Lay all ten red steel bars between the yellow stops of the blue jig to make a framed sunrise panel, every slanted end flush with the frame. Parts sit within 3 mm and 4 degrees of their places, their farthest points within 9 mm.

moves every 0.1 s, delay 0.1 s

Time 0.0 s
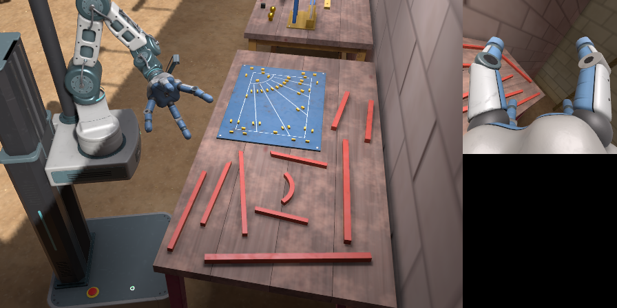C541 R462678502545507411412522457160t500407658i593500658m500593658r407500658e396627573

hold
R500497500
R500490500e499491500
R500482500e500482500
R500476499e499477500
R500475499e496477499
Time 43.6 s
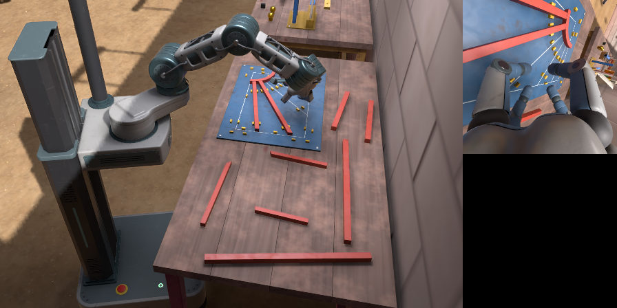C541 R558720598494573568567452557049t500466657i534500657m500534657r466500657e506643549

R549500497500515499500
R550502497500516500500
R550505497500516499500
R549507498501515499500
R543510498501513499500
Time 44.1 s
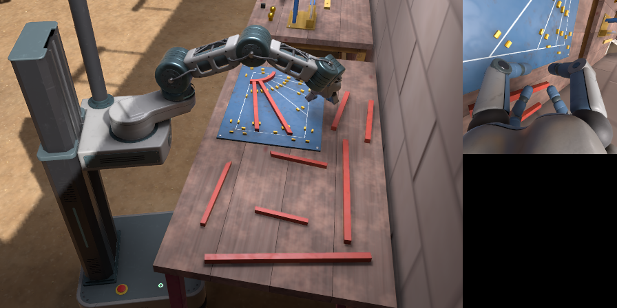C541 R587721596515573567580452535049t500466657i535500657m500534657r466500657e518653545

R537512498500512499500
R528511498500509499500
R519510499500506499500
R510507499
hold
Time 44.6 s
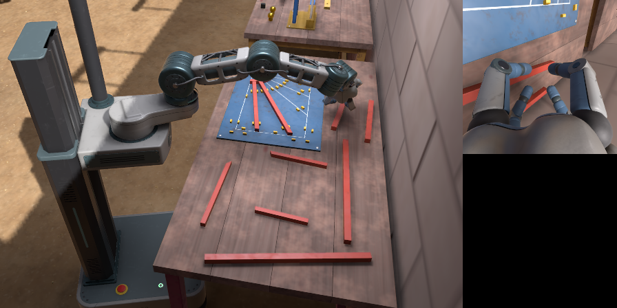C541 R602726595525572564585451521049t500466657i535500657m500534657r465500657e523662543

hold
hold
hold
R500506499500501500500
R500512499
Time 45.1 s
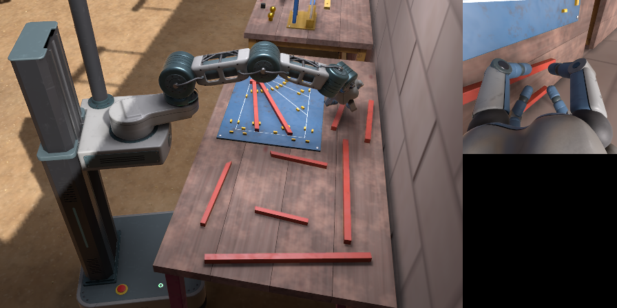C541 R602727595526572564585451521049t500466657i535500657m500534657r466500657e522662544

R500515500e501510502
R500514500e501512502
R500512500t500505499i493500498m500493498r507500498
R500509500t500505500i495500500m500496500r505500500
R500506500t500512500i489500500m500489500r511500500
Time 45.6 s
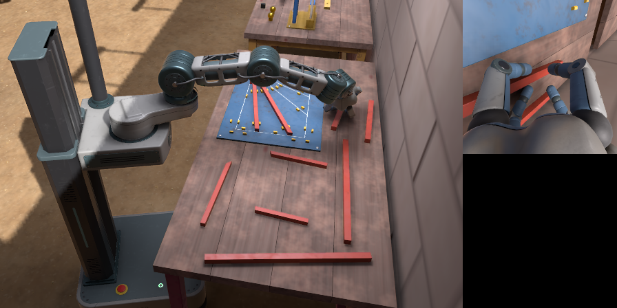C541 R602733596526572564585451520045t500468657i532500657m500532657r468500657e523666544

R500504500i490500501m500491501r510500501
Rt500506498i491500497m500491497r510500497
R500501500t500511494i482500491m500482491r519500491
Rt500512493i483500490m500482490r520500489
Rt500515494i483500492m500483492r521500489
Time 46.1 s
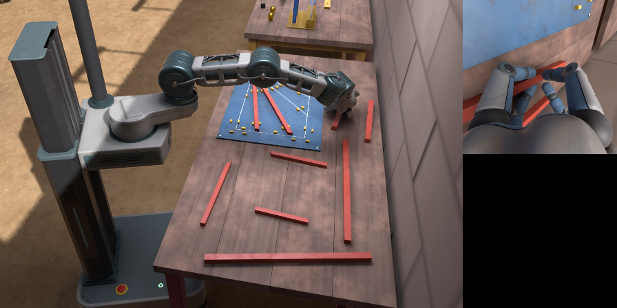C541 R602735596526572564585451520016t500477656i512500651m500512651r477500656e523667544

Rt500514494r521500489
Ri492500496r522500489
Rt500514493i492500495m500492495r523500488
Rt500515493i491500494m500491494
Ri490500494r524500487
R500499499m500490494
Rt500516492i490500493r525500486
Ri489500493m500489493r526500485
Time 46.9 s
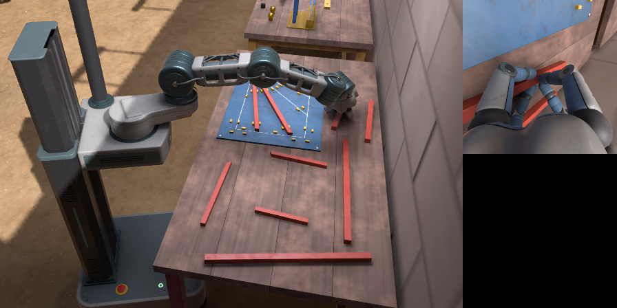C541 R602735595526572564585451520013t500478656i510500651m500509650r478500656e523667544

R500499500
Rt500517492i488500493m500488493r527500485
hold
R500497500t500518491i487500492m500487492r528500484
R500493500i486500491m500487491r529500483
R500487500m500486491
R499481500
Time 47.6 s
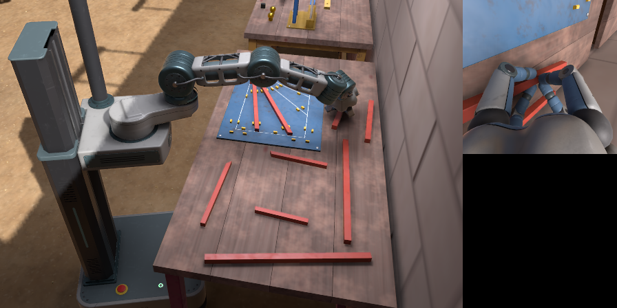C541 R603733595526572564585451520012t500478656i509500651m500509650r478500656e523665544

R498478499500501500500
R495479497500502500500
R490482494500505500500
R483486491500509500500
R476490488500513500500
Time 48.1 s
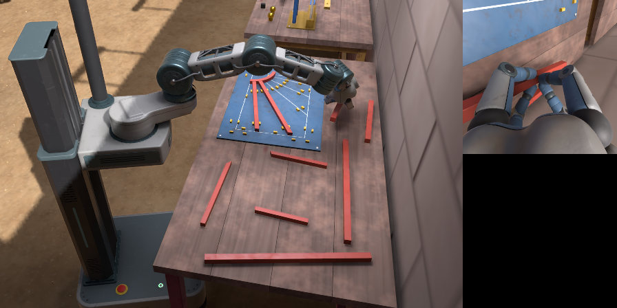C541 R599723593531572562586451513012t500478656i509500651m500509650r478500656e516653547

R470492484500516500500
R467494481500518500500
R465495480499519501500e453468516
R465496481499520501500
R465496481499520501500
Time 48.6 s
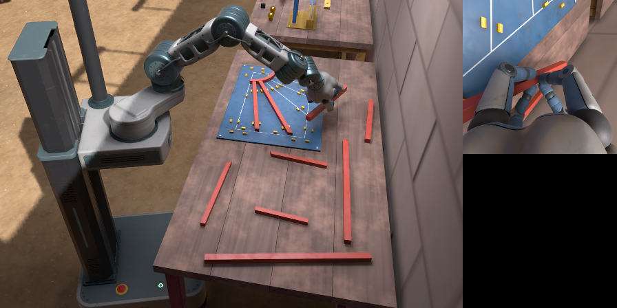C541 R583720583550572549586450485012t500478656i509500651m500509650r478500656e493635555

R465498480499520501500
R466498480500519501500
R466499481500519501500
R467500481500519501500
R467500482500520500500
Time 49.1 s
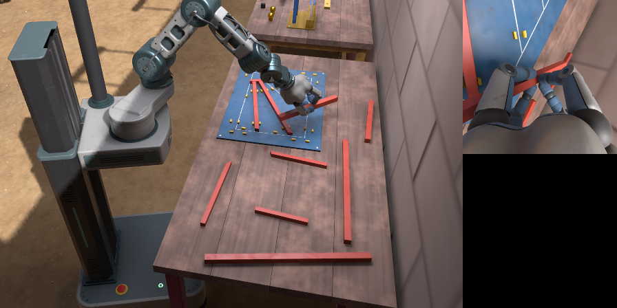C541 R567719574562572531577451459012t500478656i509500651m500509650r478500656e477626560

R467501482499520500500
R467502482499519501500
R467502481500519501500
R467503481500520500500
R467504481500520500500r529499483
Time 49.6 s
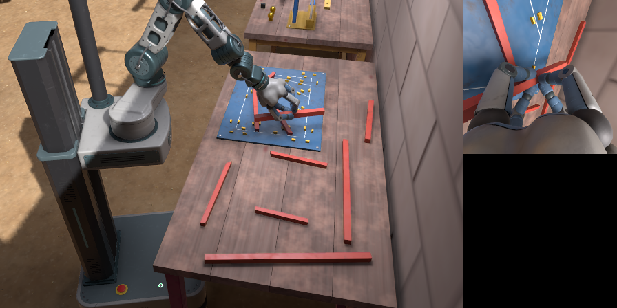C541 R549720563569572508558451436012t500478656i509500651m500509650r478500656e461619566

R470505483500518500500
R474507484500516501500r529499482
R479508488500513501500
R485508492500510500500e495503505
R491506495500506500500
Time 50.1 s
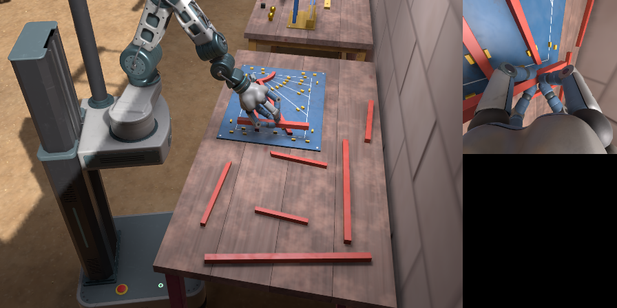C541 R535724555569572487537451421012t500478656i509500651m500509650r478500656e452617570

hold
hold
hold
hold
Rr529499482
Rr529499482
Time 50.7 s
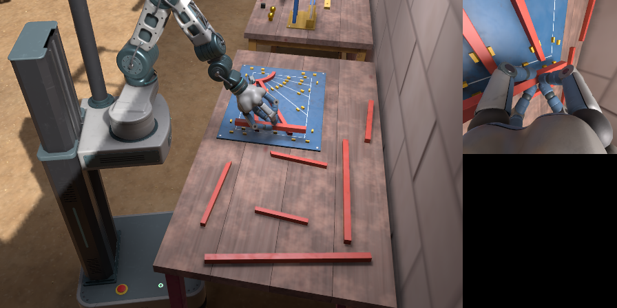C541 R534725554568572486535451420012t500478656i509500651m500509650r478500656e452617571

R500500500r529499482
R500501500r529499482
Rr529499482
Rr529499482
Rr529499482
Rr529499482
R500500500r529499482
R500505500500499502500r529498482
R501510501500499503500r529498482
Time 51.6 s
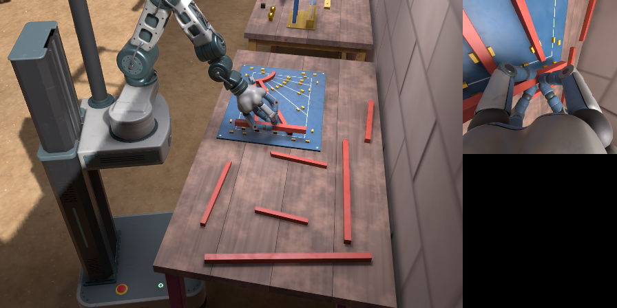C541 R534725554568572486535451420012t500478656i509500651m500509650r478500656e453617570

R501512501500499502500r529498482
R500511500r529498482
R499509500r529498482
R500507501r529498482
R500506502r529498482
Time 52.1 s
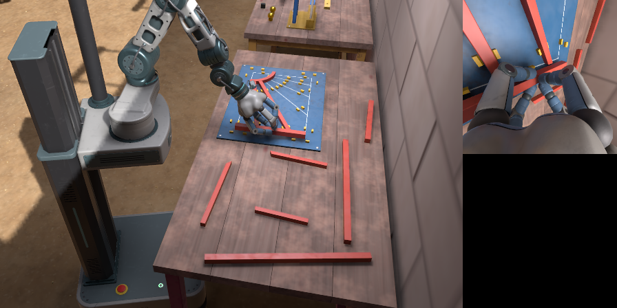C541 R534731554566574487538452421012t500478656i509500651m500509650r478500656e457620570

R500505501r529498482
R500504500r530498482
R500502500r530498482
R500501500r530498482
Rr530498482
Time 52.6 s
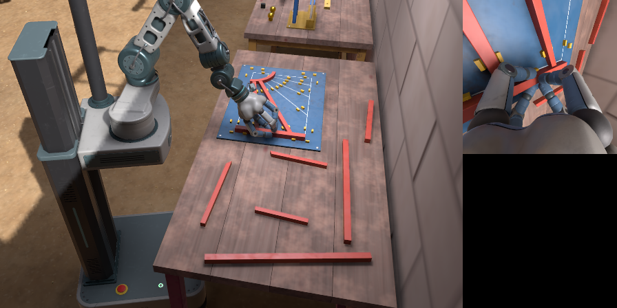C541 R534733555566574487537452421012t500478656i509500651m500509650r478500656e459621569

Rr530498482
Rr530498482
Rr530498482
Rt500509496i493500496m500493496r516499492
R500499500t500501500i501500500m500501500r499500500
R500498500t500498500i502500500m500502500r498500500
R500497500t500496500i504500500m500504500r496500500
R500497500t500493500i510500502m500510502r494500500
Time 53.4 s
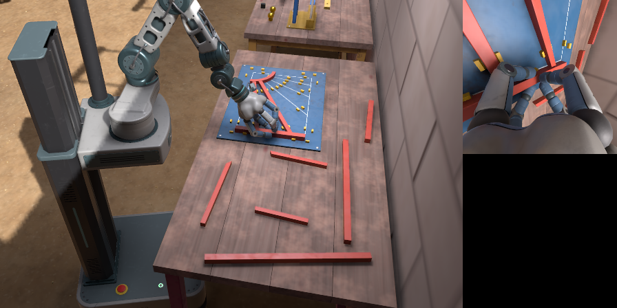C541 R534733555566574487537452421018t500475657i512500651m500512651r474500657e459621570

R500495500t500492500i514500504m500514504r493500500
R499491500t500495501i514500505m500515505r495500501
R499486500i511500504m500511504
R500483500i507500503m500508503
R500482500i505500502
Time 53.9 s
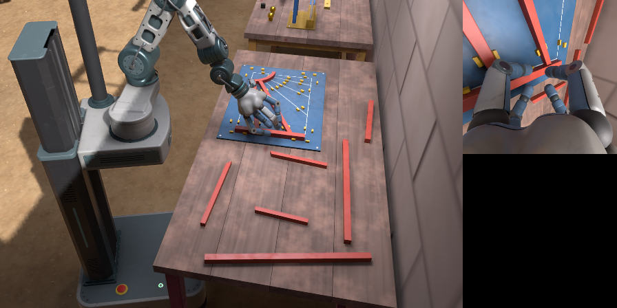C541 R534727555566574487537452421042t500468657i529500657m500529656r468500658e454618570

R500486500i503500501
R500492500
hold
hold
Rm500501500
B501500500
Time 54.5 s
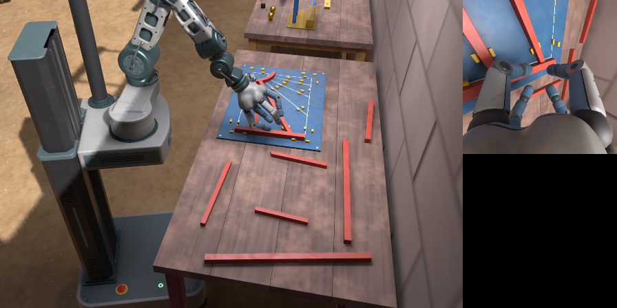C541 R534723555566574487538452421044t500468657i531500658m500531657r468500658e451616571

B509500500
B523500500
B538500500
B549500499
B554500499
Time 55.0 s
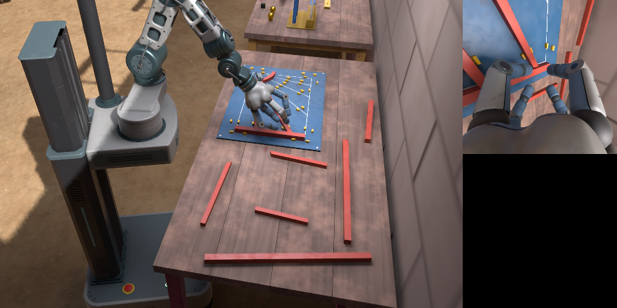C541 R546723556566574487537452421045t500468657i531500658m500532657r468500658e466616573

B552500500
B545500500
B533500500
B518500500
hold
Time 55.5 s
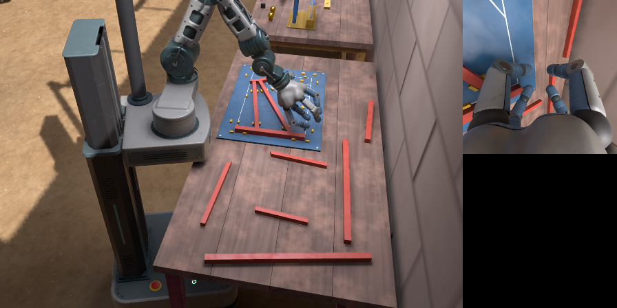C541 R569724559566574487537452421045t500468657i531500658m500532657r468500658e485616575

hold
hold
hold
hold
R499499499
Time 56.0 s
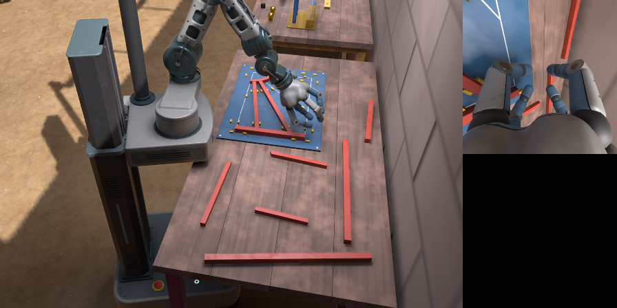C541 R570723559566574487537452421045t500468657i531500658m500532657r468500658e486616576

R498497494
R495495486500501500500
R491492476500503500500e488498493
R489491470500503499500e487499490
R487493463500503499500e489498487
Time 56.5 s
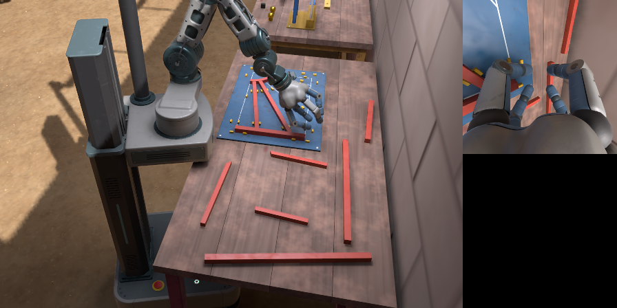C541 R567721552566573485535452420045t500468657i531500658m500532657r468500658e482615573

R485497459500504499500
R485503457500504499500
R485506458500504499500
R487511463500504500500
R489514469500503500500
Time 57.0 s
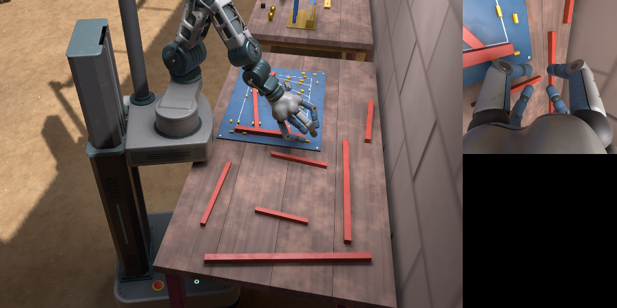C541 R560721531566572481529451418045t500468657i531500658m500532657r468500658e482616563

R492514478500502499500
R494512485
R497507493
hold
hold
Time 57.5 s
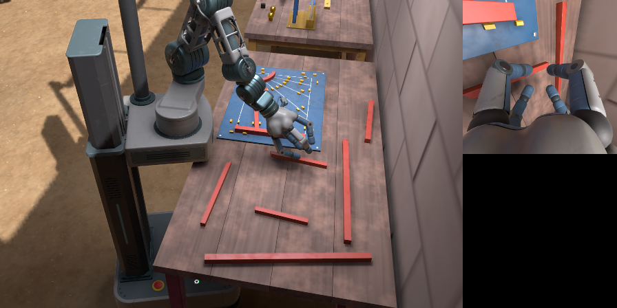C541 R556727522566572479527451417045t500468657i531500658m500532657r468500658e484618557

hold
R500506500
R500513500500501500500
R500516499
R500515500i499500500r501500500
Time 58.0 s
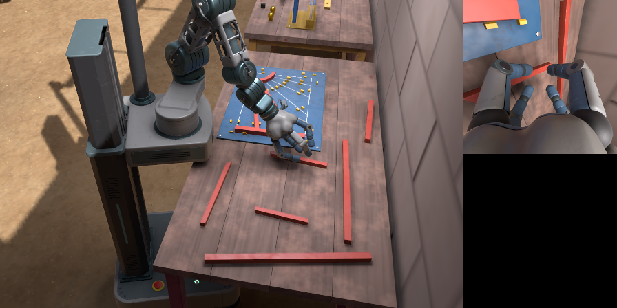C541 R556731522566572478526451417045t500468657i531500658m500532657r468500658e487621554

R499512500t500505499i493500498m500493498r508500498
R500509500t500505500i495500500m500496500r505500500
R500506500t500512500i488500500m500489500r512500500
R500504500t500510501m500490501
R500503500t500506498i491500497m500491497r510500497
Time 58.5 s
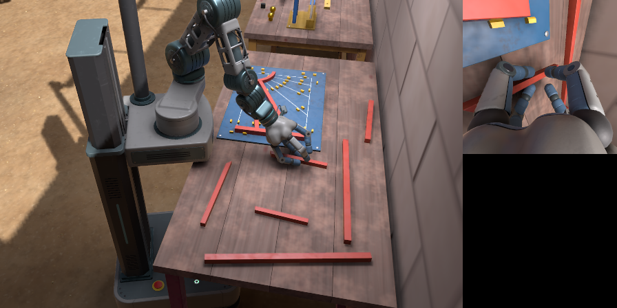C541 R556736522566572478526451417026t500478658i522500657m500523657r477500658e490623551

Rt500511493i481500489m500481490r520500489
Rt500517489i475500483m500475484r528500482
R500500500
Rt500517491i485500490r527500483
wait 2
R500496500
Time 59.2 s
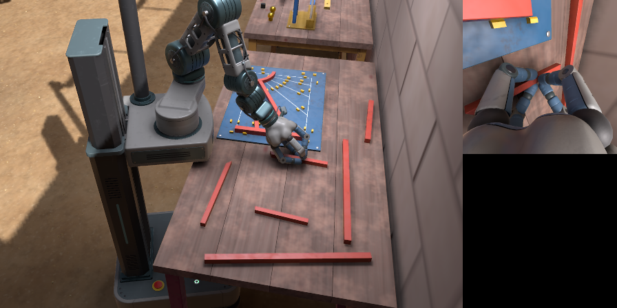C541 R556736522566572478526451417011t500480655i509500650m500510651r481500656e490624551

R500491500
R500484500
R500479501500499500500
R500478504500497500500
R499480508500493500500
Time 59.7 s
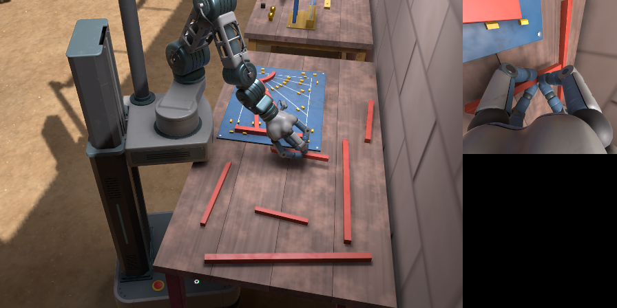C541 R556729523566572479527451417011t500480655i509500650m500510651r481500656e487620555

R500485514500489500500
R500490519500486500500
R500494523500483500500
R500495524500481500500
R500496525500480500500
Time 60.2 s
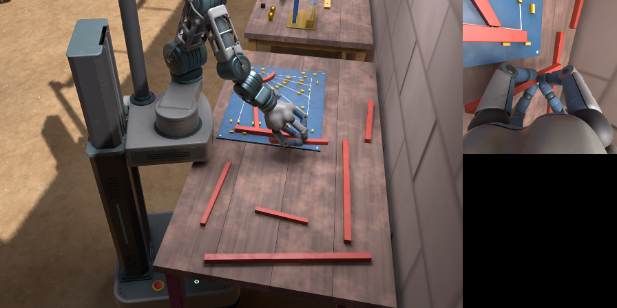C541 R556723534570572497548451427011t500480655i509500650m500510651r481500656e479617557

R500496525500480500500
R500496526500480500500e504500496
R500497526500480500500e508499496
R502497526500481500500e509500496
R501497525501481500500e510501495
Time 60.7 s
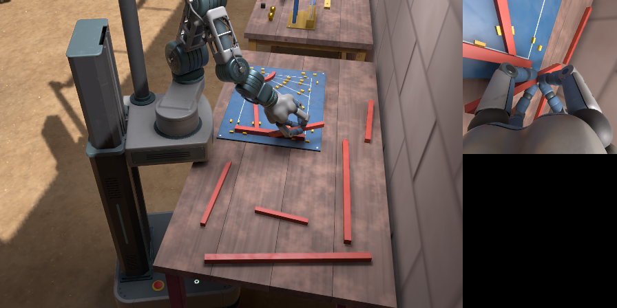C541 R556721546567572519569451447011t500480655i509500650m500510651r481500656e480617556

R500497526501480500500e510502496
R501498526500480500500e512502496
R501498526500480500500e513501497
R501498525500481500500e514502497
R501498525501481500500e515502497
